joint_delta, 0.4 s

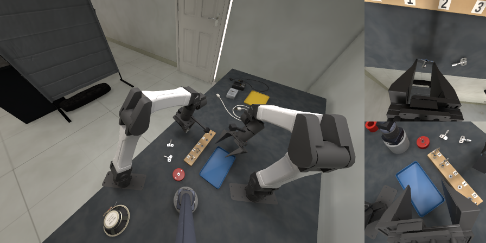R joints 4 -1 126 76 51 55, 210 -153 115, -32 61 -72, 86 51 5, 75. L joints 45 31 79 71 107 96, 351 17 58, 19 21 -96, -77 64 -1, 37. Camera -83 7 641, 64 6 -76, 9 -100 0

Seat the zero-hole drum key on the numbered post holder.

L462536431516336476490
